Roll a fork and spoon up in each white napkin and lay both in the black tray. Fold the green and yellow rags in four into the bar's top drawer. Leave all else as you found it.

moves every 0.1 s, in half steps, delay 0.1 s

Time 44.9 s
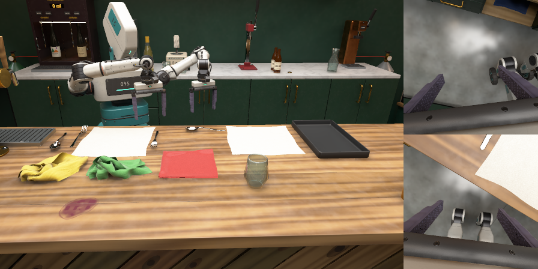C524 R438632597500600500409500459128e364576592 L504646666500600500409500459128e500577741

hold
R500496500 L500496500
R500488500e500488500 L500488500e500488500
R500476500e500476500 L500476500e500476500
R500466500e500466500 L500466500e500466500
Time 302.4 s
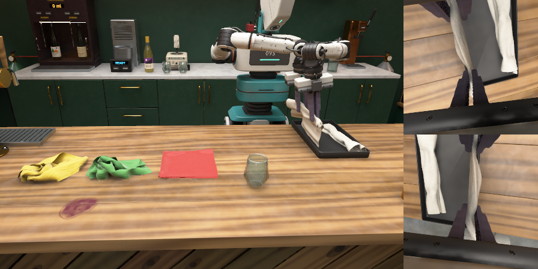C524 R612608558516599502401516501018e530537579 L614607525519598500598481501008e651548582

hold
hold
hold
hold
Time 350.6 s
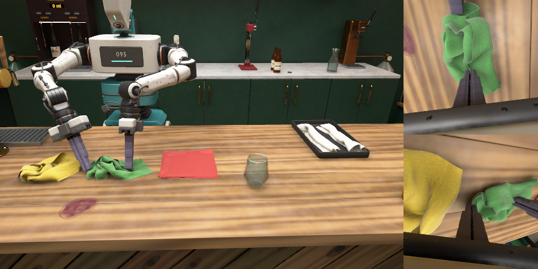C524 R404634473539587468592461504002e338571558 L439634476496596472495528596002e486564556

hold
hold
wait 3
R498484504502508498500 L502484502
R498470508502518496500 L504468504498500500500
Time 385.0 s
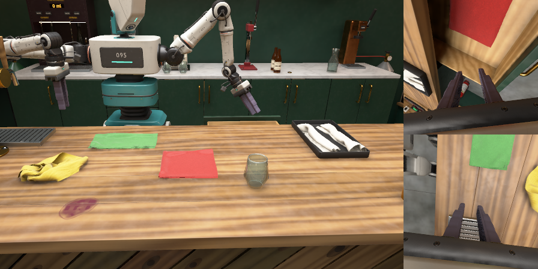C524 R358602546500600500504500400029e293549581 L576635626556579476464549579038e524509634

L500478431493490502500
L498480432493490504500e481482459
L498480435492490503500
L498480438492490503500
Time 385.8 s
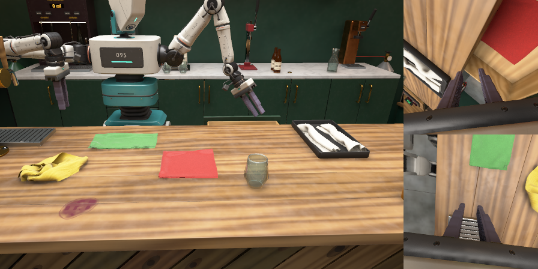C524 R358602546500600500504500400029e293548581 L575627597556579476450556567038e516502619

L490486447493492504500e495494511
L483488448496492507500e499494527
L475488448495492509500e501496525
L469488448495492509500e501496523
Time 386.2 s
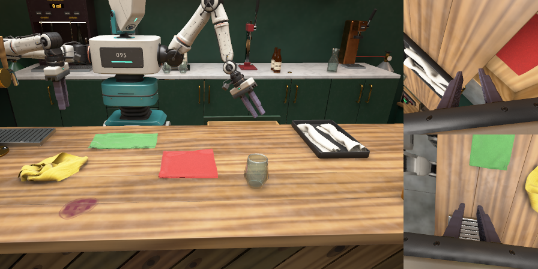C524 R358602546500600500504500400029e293549581 L571624585554580476444556561038e514500619

L462490450495494509500e500498517
L456492453496494510500e499498510
L452490455496492510500e500498506
L446490455495492509500e500498503
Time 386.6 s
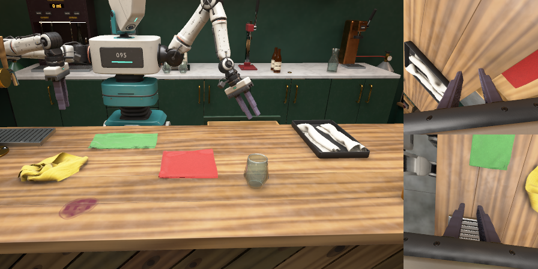C524 R358602546500600500504500400029e293549581 L563622574550583476437554555038e513500622

L442494456495492509500e506504506
L439494456496492510500e514512511
L435494458496494510500e526518516
L438496463495494509500e533524515
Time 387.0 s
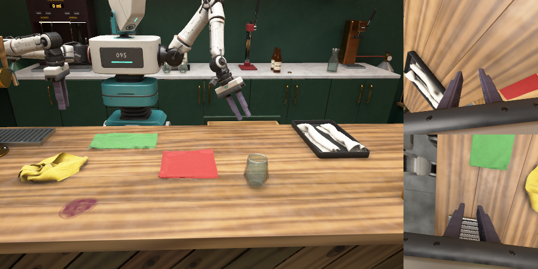C524 R358602546500600500504500400029e293549581 L549620564546586476430552550038e515500623

L463498478e524518509
hold
L499500499500500503500
hold
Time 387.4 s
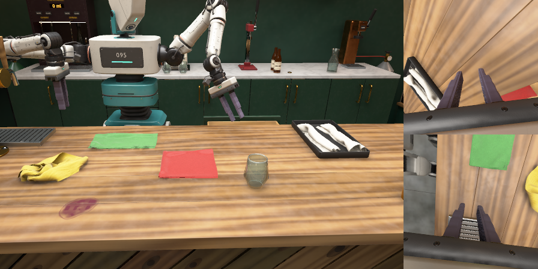C524 R358602546500600500504500400029e293549581 L543619560544586475427550547038e519504625

hold
hold
Le525522521
Le549546538
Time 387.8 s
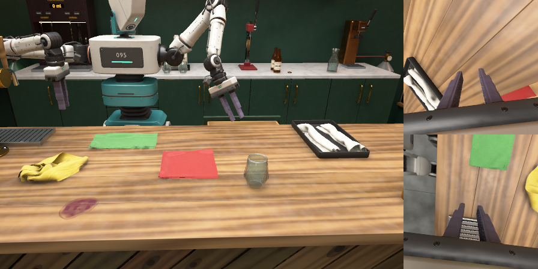C524 R358602546500600500504500400029e293549581 L543619560543587475427550547038e519504625

Le553556542
Le548558537
Le543562533
Le540564530
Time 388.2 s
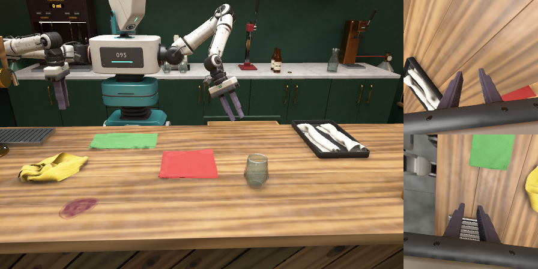C524 R358602546500600500504500400029e293549581 L543619560543587475427549547038e530515634

Le535562527
Le529562522
Le525560518
Le522556515
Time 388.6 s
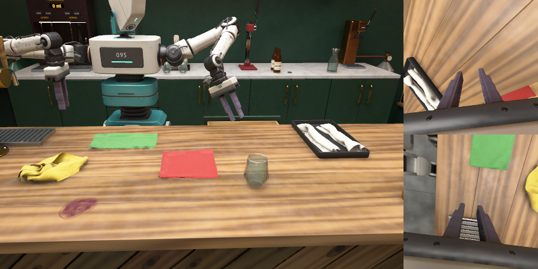C524 R358603546500600500504500400029e293549581 L543619560543587475427549547038e537529640

Le519554512
Le514550508
Le512546508
Le509542505
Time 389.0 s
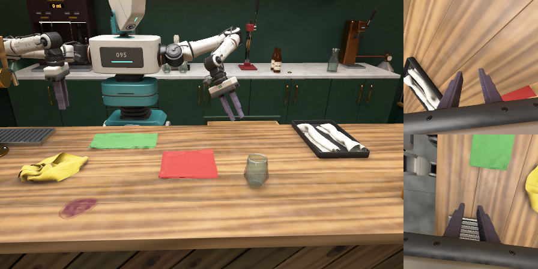C524 R358602546500600500504500400029e293548581 L543619560543587475427549547038e541541643

Le507538504
hold
hold
hold
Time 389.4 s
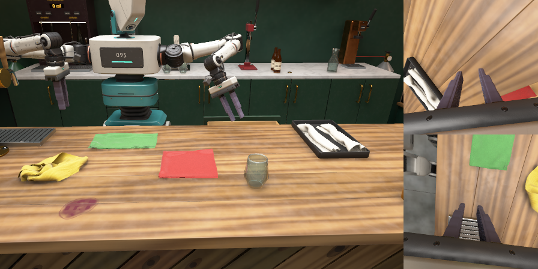C524 R358602546500600500504500400029e293549581 L543619560543587475427550547038e543548645

hold
L474498487500496506500
L446496473499490513500
L436494469498488514500
L434496471500488514503
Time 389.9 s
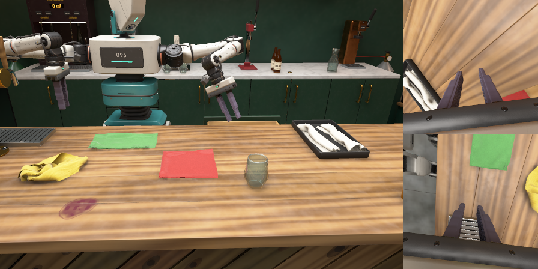C524 R358602546500600500504500400029e293549581 L537619557540589476423546544038e544551639

L433496472500490514500
L433498472499490516500
L431498474499488516500
L429498476499488516500
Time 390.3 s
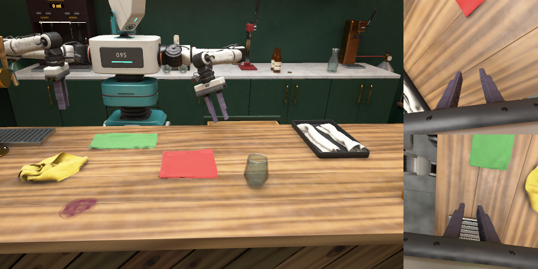C524 R358602546500600500504500400029e293549581 L522618551531593479415537537041e545561625

L427498478500490514500
L426498479500490514500e486530440
L426500482499488516500e482522444
L425502484499488516500e477524443
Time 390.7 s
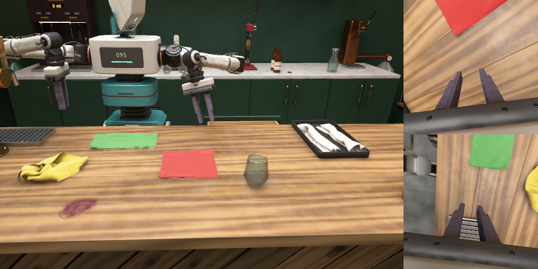C524 R358602546500600500504500400029e293548581 L506617546522596481408527530041e542569611

L422502487502490513500e470520433
L420502488507490510500e467512430
L418502488509488511500e466492432
L413504490509488511500e463480435
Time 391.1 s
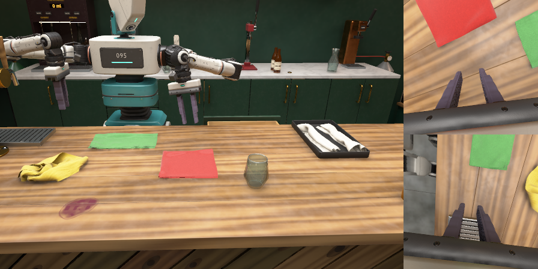C524 R358602546500600500504500400029e293549581 L488618543515598485404518522041e536573596

L413504490507488510500e459480436
L413504490507490510500e459476442
L413504492509490511500e459480447
L413504492509488511500
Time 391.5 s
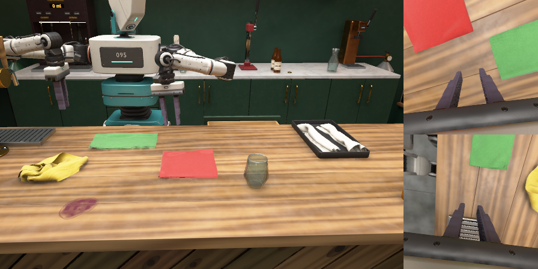C524 R358603546500600500504500400029e293549581 L469619540509599493401510514041e527568582

L415506494507488510500
L415506497506490511500
L415510497503490508500
L414514498500492503500
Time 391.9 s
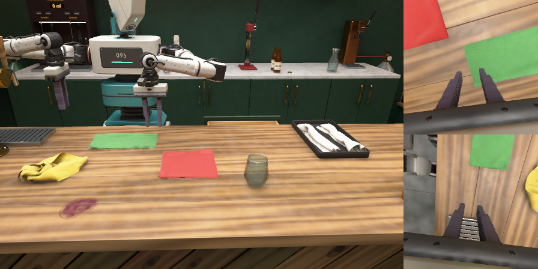C524 R358602546500600500504500400029e293549581 L450620539502600499400502505041e515569571

L415520499500492500500
L418524499500492500500
L429526499499494501500
L443528502499494501500e456508483
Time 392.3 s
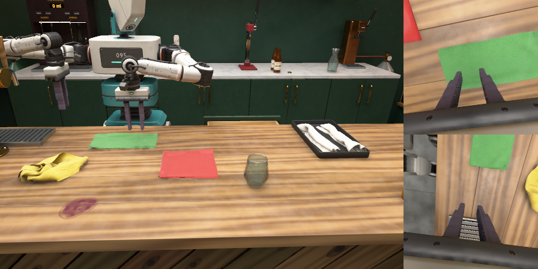C524 R358602546500600500504500400029e293549581 L431624539501600500400501498041e500571562

L460528501
L472526498
L482528499
L487526499
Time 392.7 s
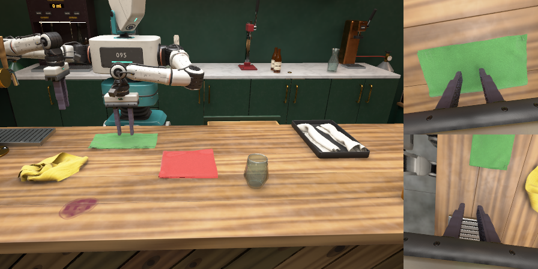C524 R358602546500600500504500400029e293549581 L421630539501600500400501496041e492574559

L494520500
L499516499
L501512499
L500510500
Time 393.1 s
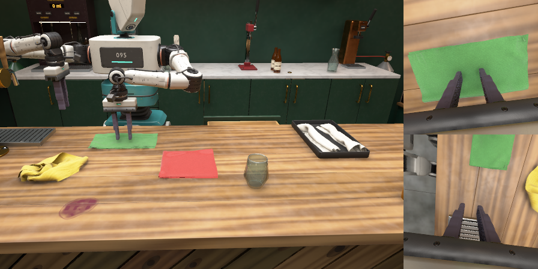C524 R358602546500600500504500400029e293549581 L420635539501600500400501496041e491576559

hold
hold
hold
L500502500
L500506500
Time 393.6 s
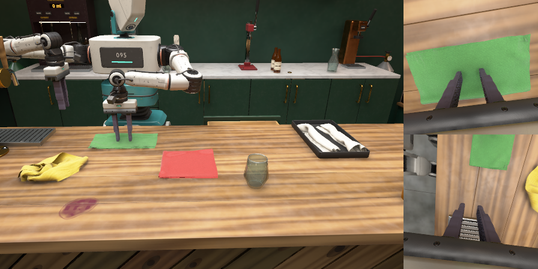C524 R358602546500600500504500400029e293549581 L420636539501600500400501496041e491577559

L500508500
L501508499
L501510499
hold
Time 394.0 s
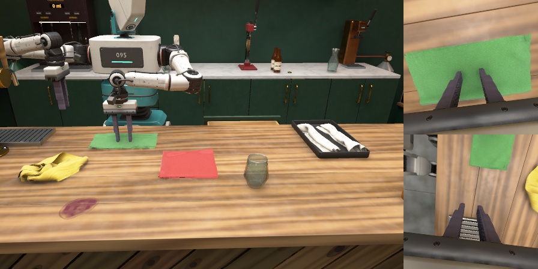C524 R358602546500600500504500400029e293549581 L420637539500600500400500496041e491577559

L500508500
hold
hold
L500506500
L500506500500500500496
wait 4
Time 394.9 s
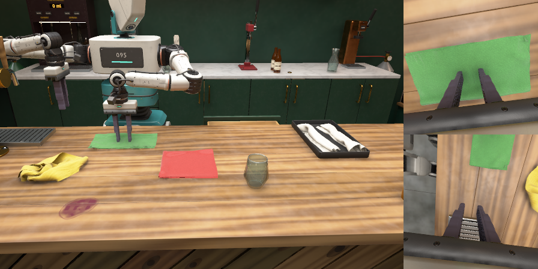C524 R358602546500600500504500400029e293549581 L419637539500600499400500496037e491577559

L503508500
L503508500500500500495
hold
L500508500501500499497
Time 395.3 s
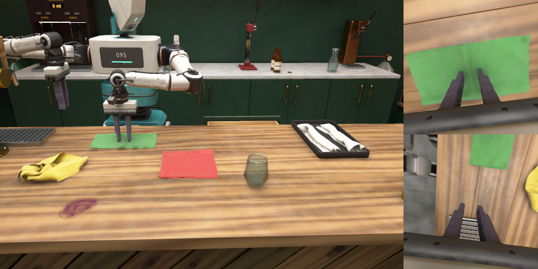C524 R358602546500600500504500400029e293549581 L420637539500600499400500496032e491577559

hold
L500506500500500500497
hold
L503508500500500500497
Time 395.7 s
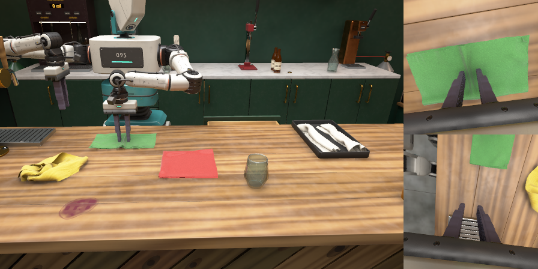C524 R358602546500600500504500400029e293549581 L419637539500600500400500496027e491577559

hold
L501508501501500499497
hold
hold
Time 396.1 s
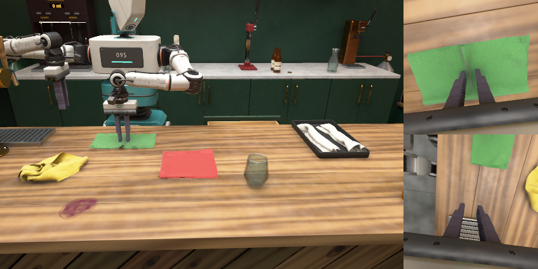C524 R358602546500600500504500400029e293549581 L419637539500600500400500496022e491578559

hold
L501508501500500500494
hold
hold
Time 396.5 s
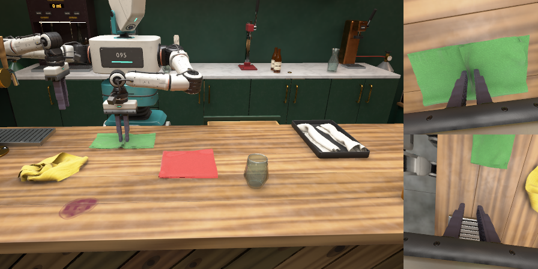C524 R358602546500600500504500400029e293549581 L419637539500600499400500496016e491578559

hold
L503508500501500499495
hold
L501508501500500500497
hold
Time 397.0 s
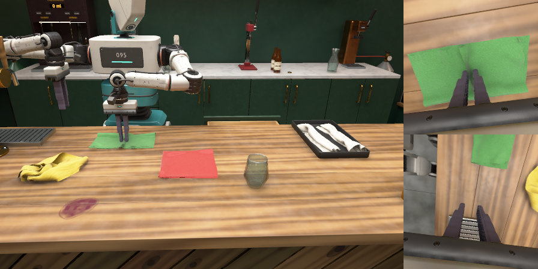C524 R358602546500600500504500400029e293549581 L419637539500600500400500496012e491578559

L503508500501500499497
hold
L500508500500500500505
hold
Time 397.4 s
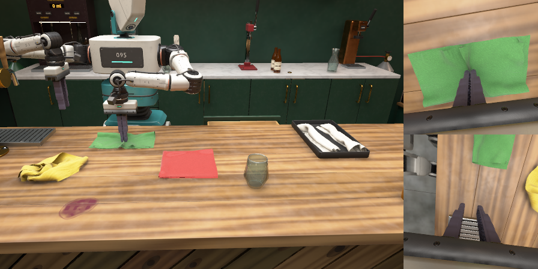C524 R358602546500600500504500400029e293549581 L420637539500600500400500496003e491578559

L500508500500500500495
hold
hold
hold
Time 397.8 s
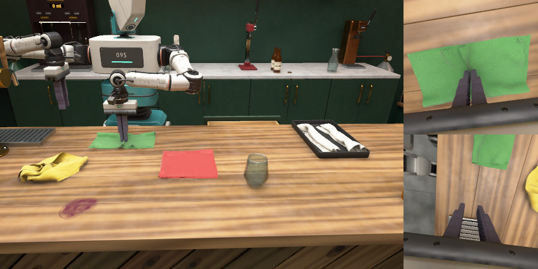C524 R358602546500600500504500400029e293549581 L420637539500600500400500496005e491578559

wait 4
L501506501
hold
hold
L500508500
hold
hold
L501502501
L501498501501500499500
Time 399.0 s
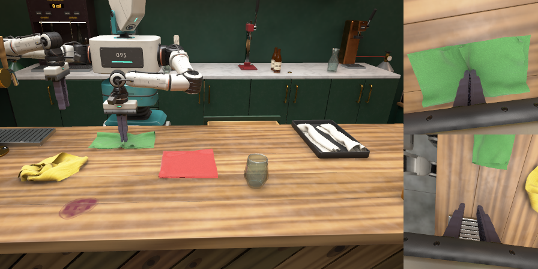C524 R358602546500600500504500400029e293549581 L420637539500600500400500496002e491578559

L501490501
L500482500
L500478500
L500476500
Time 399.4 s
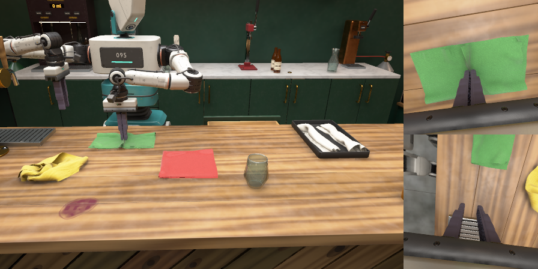C524 R358602546500600500504500400029e293549581 L420634539500600500400500496002e491577559

L500470500
L500468500
L500480500
hold
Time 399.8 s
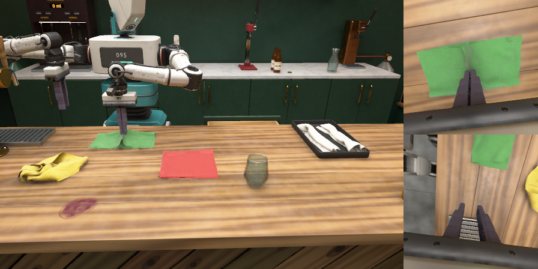C524 R358602546500600500504500400029e293549581 L420628539500600500400500496002e491574558

hold
hold
L499514501
L499528501
L500530500
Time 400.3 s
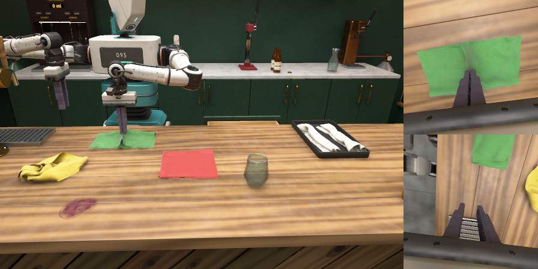C524 R358602546500600500504500400029e293549581 L420629539501600500400501496002e491574558

L500526500
L499520499
L499516499
L500512500
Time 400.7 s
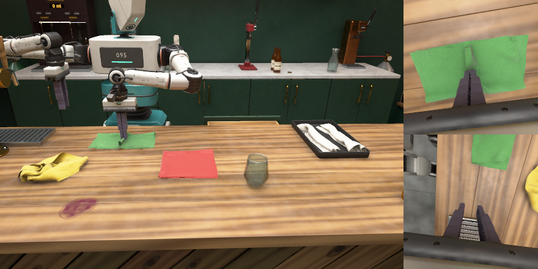C524 R358602546500600500504500400029e293549581 L419635539501600500400501496002e491577559

L501510501
hold
hold
hold
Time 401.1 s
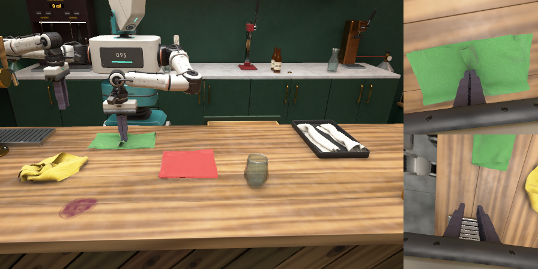C524 R358602546500600500504500400029e293549581 L419637539500600500400500496002e491578559

hold
L500502500
hold
L500504500
hold
hold
hold
L500504500
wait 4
L500504500500498500510
L500504500500498500506
hold
hold
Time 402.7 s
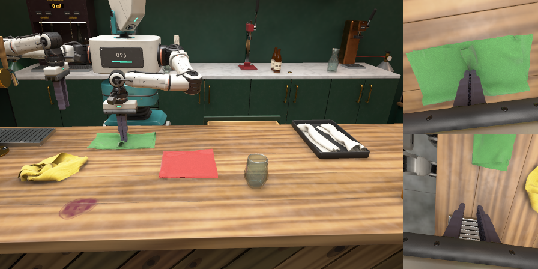C524 R358602546500600500504500400029e293549581 L419637539500600500400500495002e491578559

L500504500500500500507
hold
hold
hold
hold
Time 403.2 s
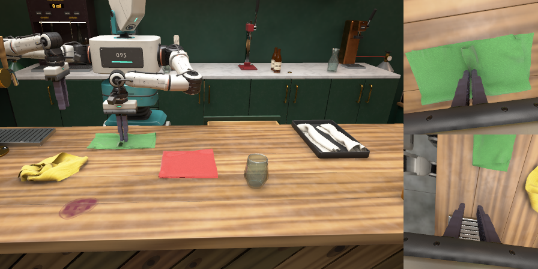C524 R358602546500600500504500400029e293549581 L419637539500600500400500495007e491578559

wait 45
L500506500500500500506
hold
L500504500
hold
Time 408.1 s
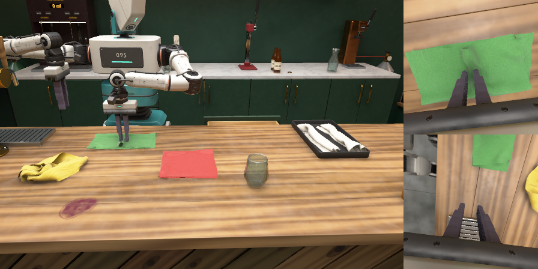C524 R358602546500600500504500400029e293549581 L419637539500600500400500495019e491578559

L500502500500500500506
hold
L500504500
hold
L500504500500500500507
